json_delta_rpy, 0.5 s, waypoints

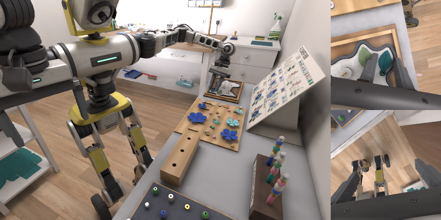R 352 -247 238, 0 0 -100, 0 -100 0, 110. L 262 516 31, -3 -33 -94, -100 10 0, 32. Base. Camera 705 -268 457, -61 57 -56, 68 73 0

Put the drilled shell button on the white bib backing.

{"left": {"position": {"x": 18.8, "y": -24.1, "z": 36.5}, "rotation": {"roll": 2.0, "pitch": -0.3, "yaw": -13.1}, "grip": 0.31}}
